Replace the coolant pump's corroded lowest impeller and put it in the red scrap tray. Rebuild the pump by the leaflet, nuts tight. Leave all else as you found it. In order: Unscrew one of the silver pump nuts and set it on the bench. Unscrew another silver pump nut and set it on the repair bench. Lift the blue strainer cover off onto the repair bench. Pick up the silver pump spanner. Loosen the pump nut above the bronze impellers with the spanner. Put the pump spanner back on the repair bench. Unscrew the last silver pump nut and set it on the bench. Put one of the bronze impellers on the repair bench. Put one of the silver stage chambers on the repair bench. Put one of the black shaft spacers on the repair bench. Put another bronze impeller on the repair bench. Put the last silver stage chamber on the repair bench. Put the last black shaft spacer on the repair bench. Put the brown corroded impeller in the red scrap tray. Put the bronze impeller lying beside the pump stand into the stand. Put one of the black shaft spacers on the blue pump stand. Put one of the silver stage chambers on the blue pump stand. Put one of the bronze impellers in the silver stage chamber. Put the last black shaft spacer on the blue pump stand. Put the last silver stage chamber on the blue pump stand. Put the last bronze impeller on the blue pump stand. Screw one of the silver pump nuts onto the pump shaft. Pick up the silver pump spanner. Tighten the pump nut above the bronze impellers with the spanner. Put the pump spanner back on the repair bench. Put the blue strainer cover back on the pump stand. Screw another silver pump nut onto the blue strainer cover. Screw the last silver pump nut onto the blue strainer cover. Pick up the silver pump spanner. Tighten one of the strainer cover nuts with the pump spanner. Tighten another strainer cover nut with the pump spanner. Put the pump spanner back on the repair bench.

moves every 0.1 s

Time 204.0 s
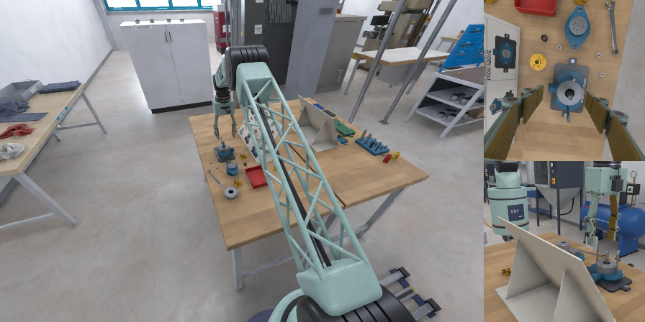C541 R471671509501600499405501468090e502541405

R480514509
R492521505
R499529501
R500531500
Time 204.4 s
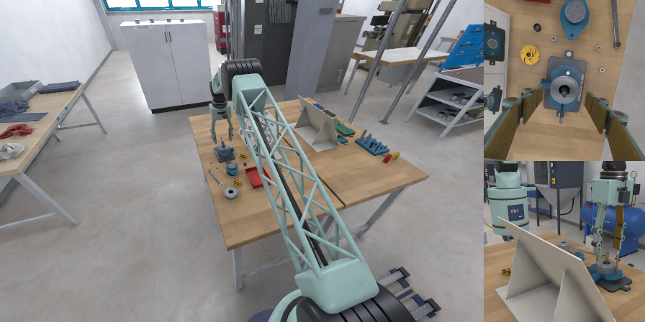C541 R467682511501600499406500467090e498550407

R500526500
R500515501
R501506500
hold
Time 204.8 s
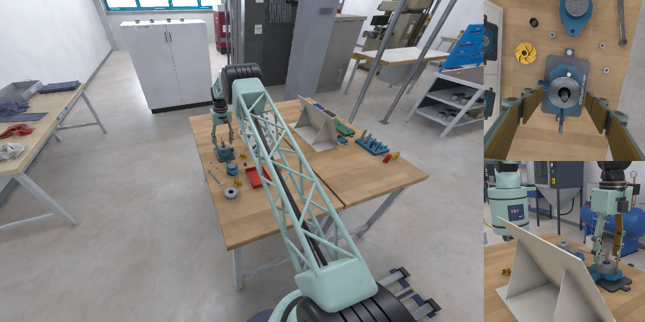C541 R467687511500600500406500467090e498554408

hold
hold
R500510500
R500519500
